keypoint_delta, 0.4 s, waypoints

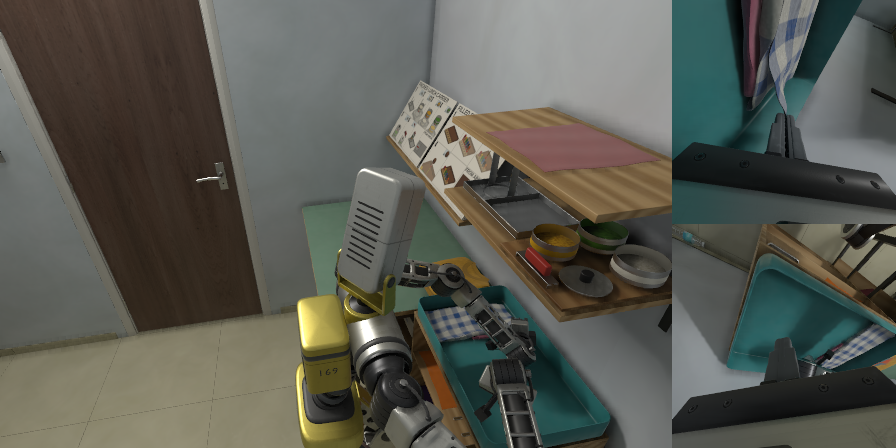R 375 884 572, 28 90 32, -76 0 65, 0. L 560 987 913, 38 30 88, -6 -94 35, 2. Base. Camera 1826, -3 53 85, 100 5 0

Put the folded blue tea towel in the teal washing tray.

R500500500500500500500500500 L505495507492548485495551470 B500500500
